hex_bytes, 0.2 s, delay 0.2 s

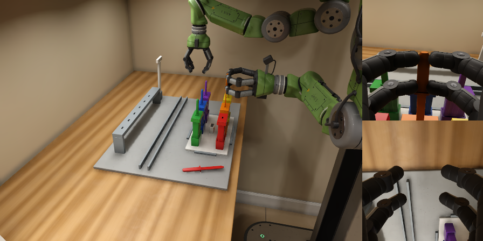R 72 410 1186, 0 100 0, 97 0 -25, 41, tips 19 -28 147, 18 29 147, -18 28 146, -18 -29 146. L 137 338 856, -98 0 21, 21 -3 98, 8, tips 19 13 129, 18 -11 129, -18 -12 130, -18 12 130. Base. Camera 549, 0 49 87, 100 0 0

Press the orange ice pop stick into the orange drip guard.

800800800800800800AD58008008008008008008008008008008008006EB7F6800800800800FFF800800800800800800800800800800800800800800800
